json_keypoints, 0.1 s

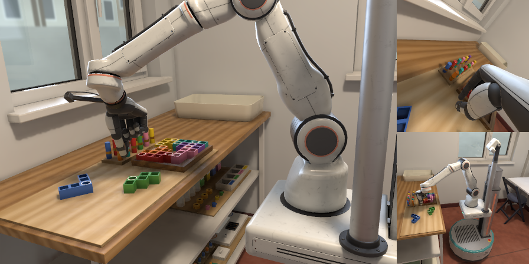R 635 38 89, 1 -5 -100, 38 -92 5, 0, tips 22 53 176, 23 79 178, 9 62 104, -14 57 93, -30 56 84. Base. Camera -63 840 426, 46 -85 -27, -89 -46 -5
{"arm": {"points": [634.0, 43.5, 208.5, 631.6, 47.0, 88.2, 639.2, 28.6, 89.2], "thumb": [21.5, 52.8, 175.8], "index": [23.1, 78.8, 177.7], "middle": [8.9, 61.8, 104.5], "ring": [-13.8, 57.4, 93.0], "little": [-30.2, 55.5, 84.0]}, "base": [0.0, 0.0, 0.000]}

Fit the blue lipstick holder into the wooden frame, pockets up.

{"arm": {"points": [652.3, 81.5, 206.5, 649.7, 86.6, 86.3, 660.1, 69.6, 87.0], "thumb": [21.6, 52.1, 176.7], "index": [23.1, 80.9, 178.5], "middle": [9.0, 61.9, 105.4], "ring": [-13.8, 57.3, 93.7], "little": [-30.1, 55.6, 85.0]}, "base": [-0.1, 0.1, 0.000]}
